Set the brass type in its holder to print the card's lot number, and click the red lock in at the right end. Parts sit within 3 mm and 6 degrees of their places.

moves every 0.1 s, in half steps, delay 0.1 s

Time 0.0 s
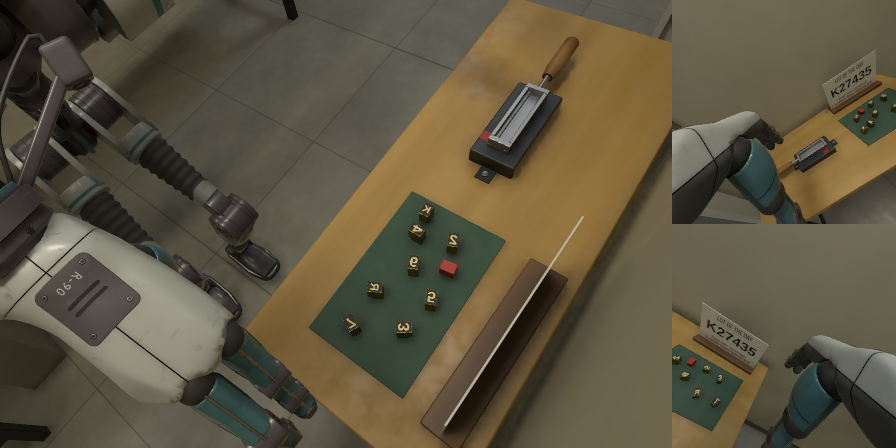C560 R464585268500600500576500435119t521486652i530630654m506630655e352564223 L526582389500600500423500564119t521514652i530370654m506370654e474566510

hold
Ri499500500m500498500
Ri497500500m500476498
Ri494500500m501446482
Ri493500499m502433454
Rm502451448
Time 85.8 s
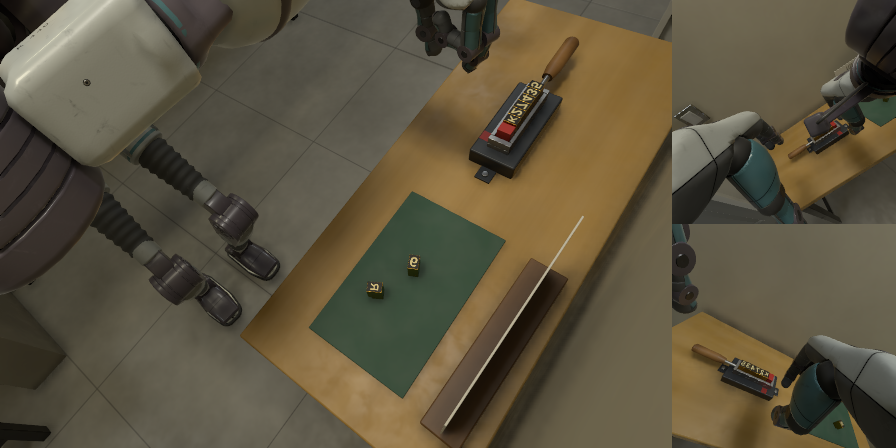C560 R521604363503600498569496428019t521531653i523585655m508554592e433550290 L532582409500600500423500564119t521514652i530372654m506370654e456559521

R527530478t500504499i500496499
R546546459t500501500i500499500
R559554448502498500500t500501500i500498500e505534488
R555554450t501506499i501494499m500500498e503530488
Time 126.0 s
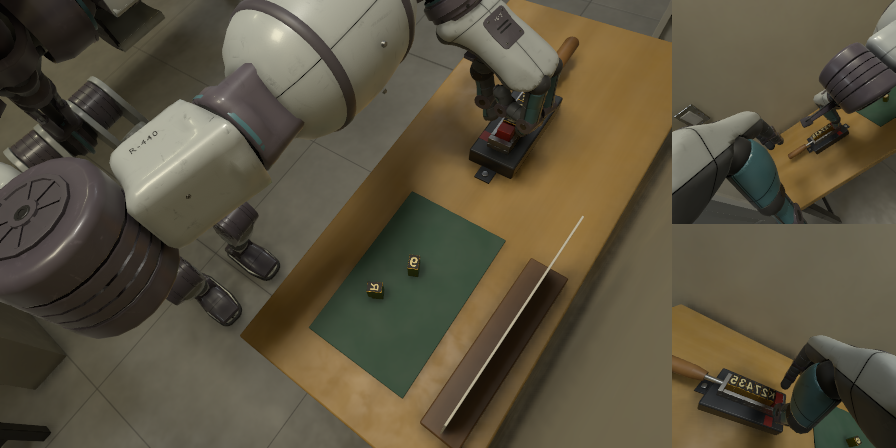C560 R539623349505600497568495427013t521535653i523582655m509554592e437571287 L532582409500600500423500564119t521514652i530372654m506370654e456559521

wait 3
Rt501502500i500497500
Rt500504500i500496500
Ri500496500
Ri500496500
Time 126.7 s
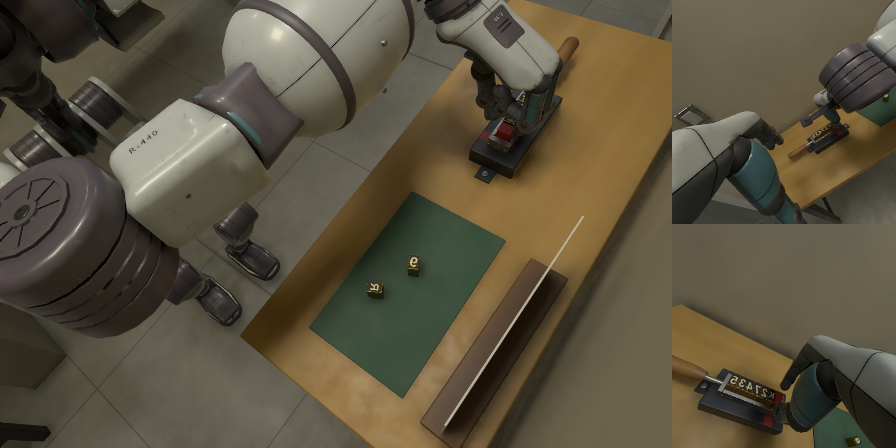C560 R539623349505600497568495427009t521537653i523579655m509554593e437571287 L532582409500600500423500564119t521514652i530372654m506370654e456559521

Rt500503500i500496500
Ri500496500
Rt500503500i500495500
Rt500503500i500495500
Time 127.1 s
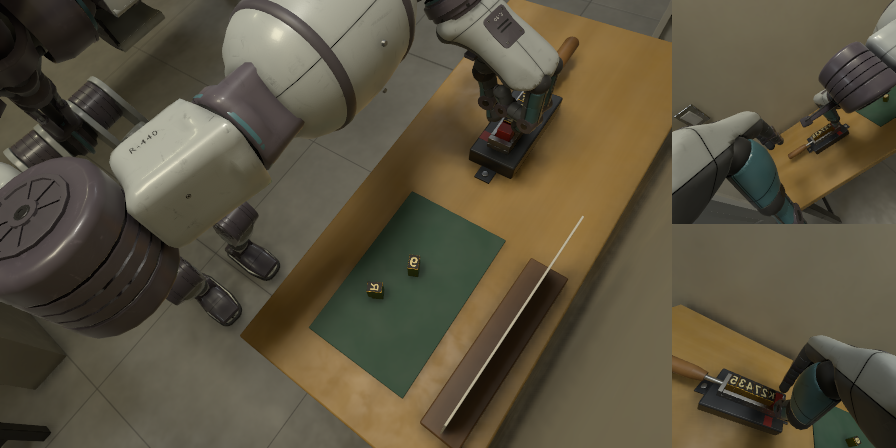C560 R539623349505600497568495427004t521540653i524574655m509554593e437571287 L532582409500600500423500564119t521514652i530372654m506370654e456559521

Ri500495500
Rt500503500i501495500
Rt500503500i501495500
Rt500503501i501495500
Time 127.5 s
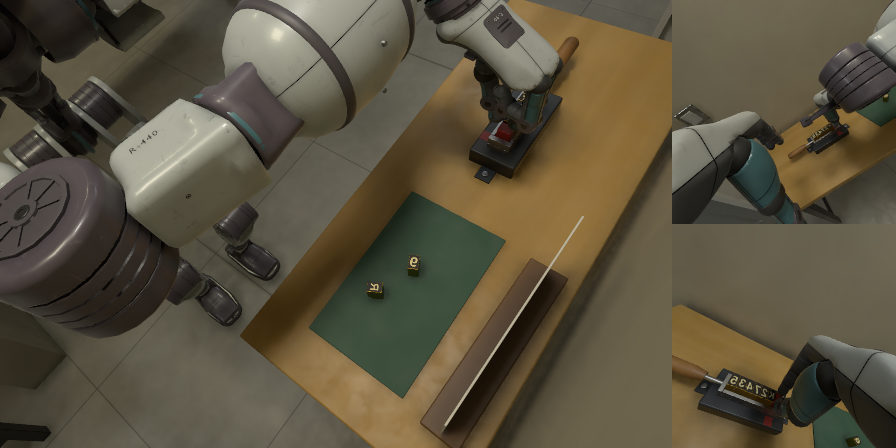C560 R539623349505600497568495427000t521544653i525568655m509554593e437571287 L532582409500600500423500564119t521514652i530372654m506370654e456559521

Rt500503501i500497500
Rt500504500
Rt500506500
Rt500506498i501494498
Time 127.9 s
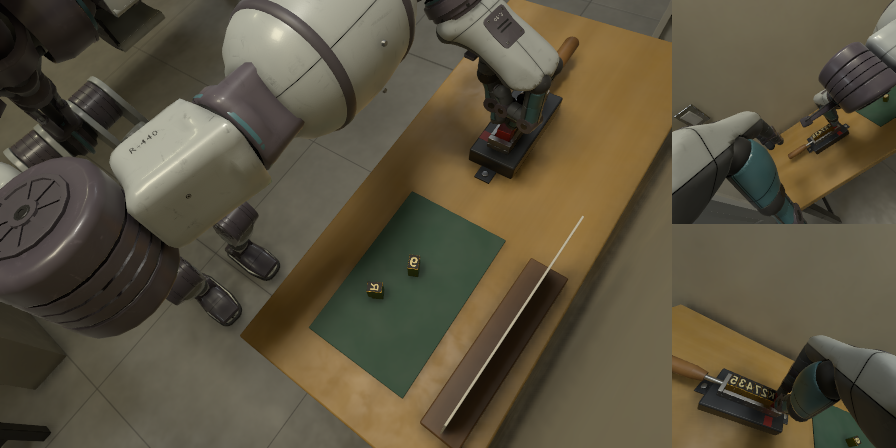C560 R539623349505600497568495427000t521547654i525565655m509554593e437571287 L532582409500600500423500564119t521514652i530372654m506370654e456559521

Rt502520493i504480492m500500497
Rt501512496i502488496m500499496
Rt500507498i499494498
Rt499502499i496498499m500500496
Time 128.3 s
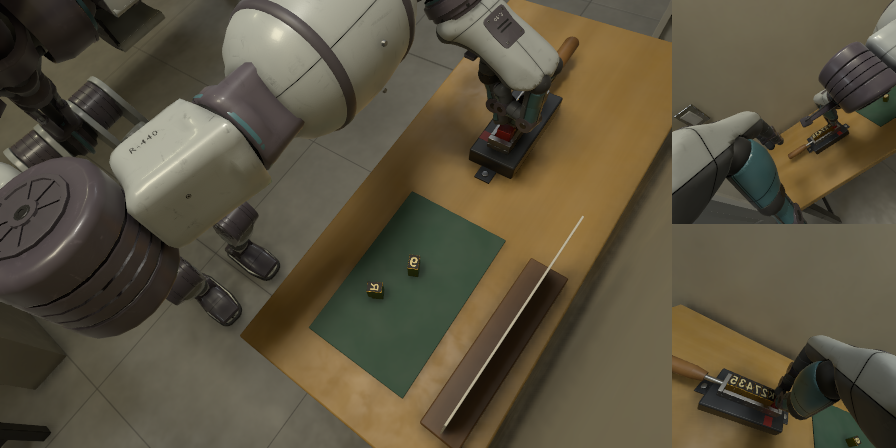C560 R539623349505600497568495427000t522550653i528564655m509554590e437571287 L532582409500600500423500564119t521514652i530372654m506370654e456559521

Rt500502499i500498499m500500496
Rt501502499
R498500500502498502500m500501498
R492498498504498506500
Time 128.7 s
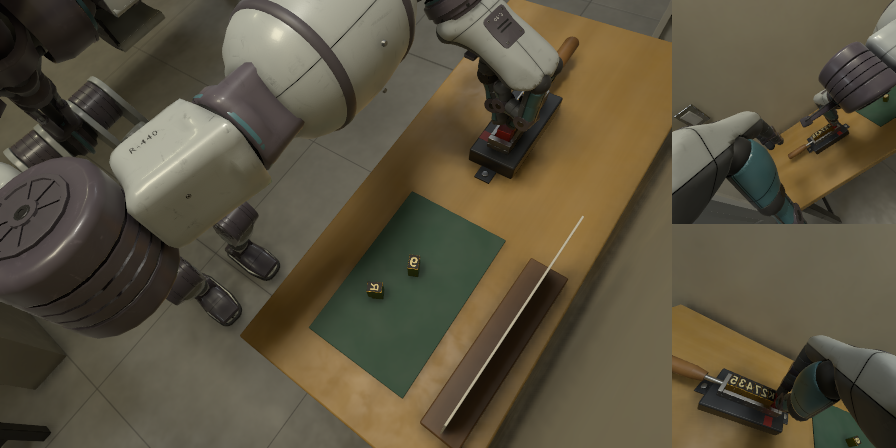C560 R539623349505600497568495427000t521549653i526565655m509554586e437571287 L532582409500600500423500564119t521514652i530372654m506370654e456559521

R490498499506500508500
R490500499504500506500t500502499
R492504500
R496504500
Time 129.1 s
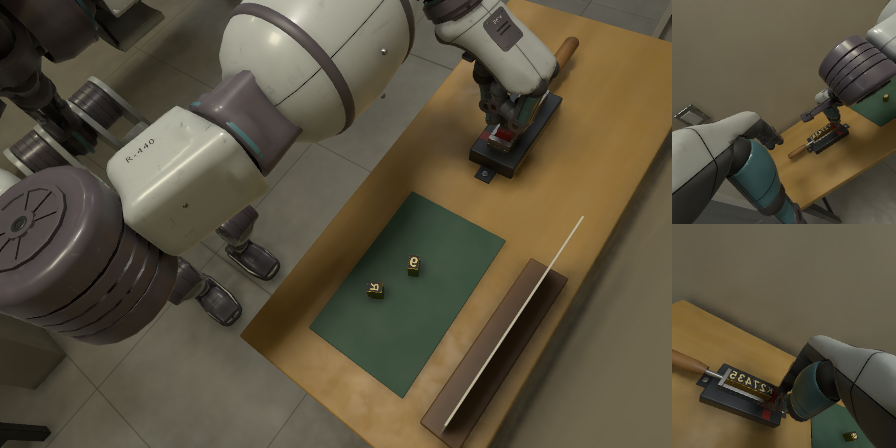C560 R537623349501600501569500428000t521549653i526565655m509555585e437572286 L532582409500600500423500564119t521514652i530372654m506370654e456559521

R500506502
R500506500
R500506500
R500506500
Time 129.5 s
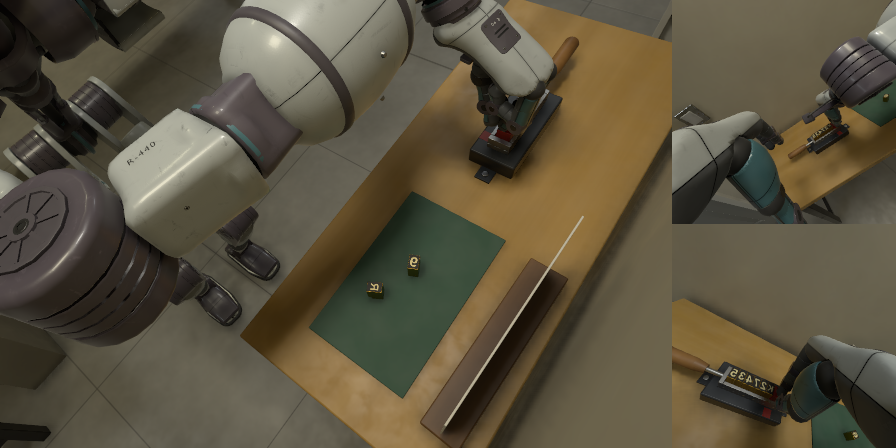C560 R536624349501600500569500428000t521548653i526565655m509555585e436573285 L532582409500600500423500564119t521514652i530372654m506370654e456559521

hold
R500508500
hold
hold
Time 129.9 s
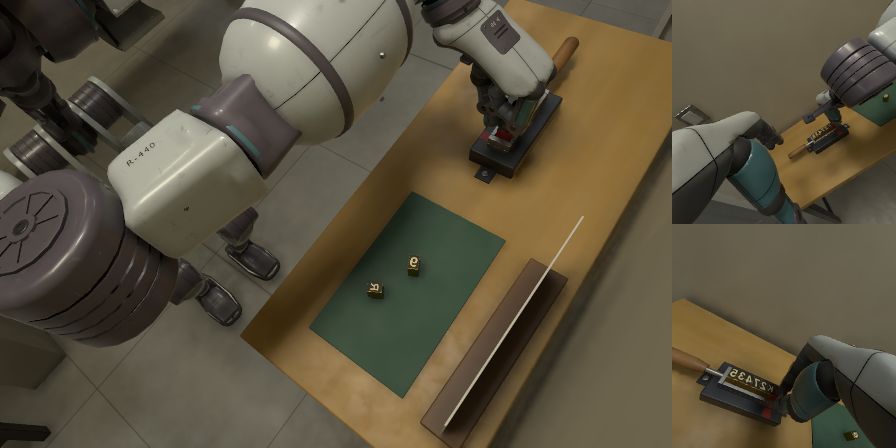C560 R536624349501600500569500428000t521548653i526564655m509555585e436573285 L532582409500600500423500564119t521514652i530372654m506370654e456559521

R500510502
R500512502
R500516500
R500520500i500499500
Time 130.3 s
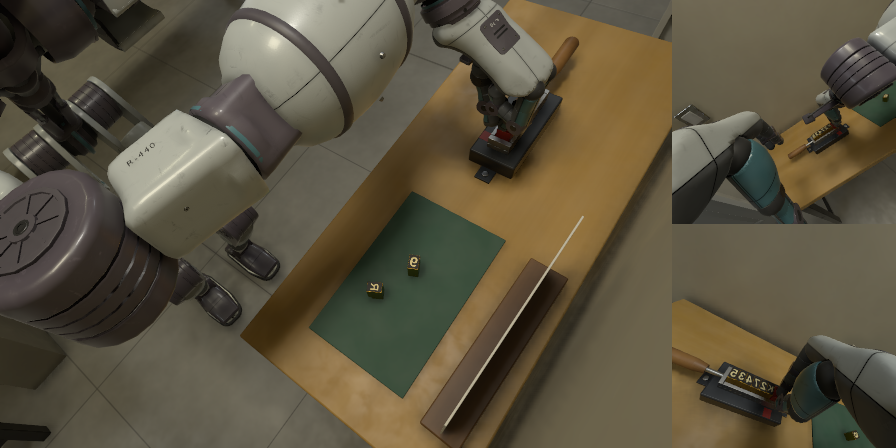C560 R536624349501600500569499428000t521548653i526564655m509555585e436573285 L532582409500600500423500564119t521514652i530372654m506370654e456559521

R500524500
R500526500t500503499
R500530502
R500532502t500503499
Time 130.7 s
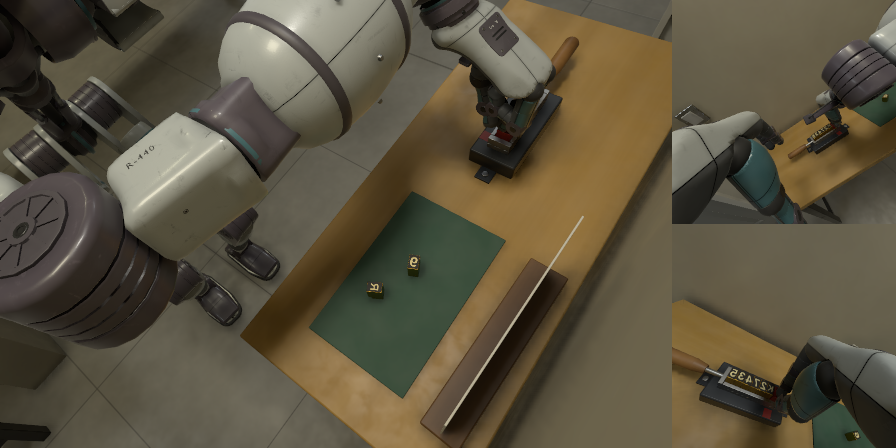C560 R536624349502600500569499428000t521547653i526563655m509555585e436574285 L532582409500600500423500564119t521514652i530372654m506370654e456559521

R500534502i500501500
hold
R500536502500500506500t500503499
hold
